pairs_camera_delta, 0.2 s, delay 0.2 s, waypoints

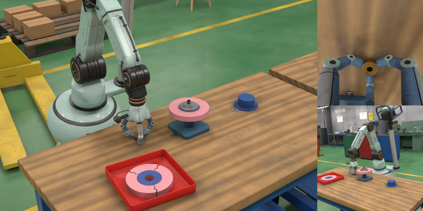R -73 121 1733, 1 88 48, -17 -47 86, 31, tips 0 -24 132, 20 12 132, -21 11 132. Base. Camera 1786, -2 -88 -48

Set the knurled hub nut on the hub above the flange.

position x=-1 y=-65 z=-36 rotation rx=+0.0 ry=-0.2 rz=-0.5 grip=-15 thumb thumb_x=+0 thumb_y=+5 thumb_z=-3 index index_x=-8 index_y=-5 index_z=-4 middle middle_x=+8 middle_y=-4 middle_z=-4 | base forward=+1 left=+0 turn_left=+0.0
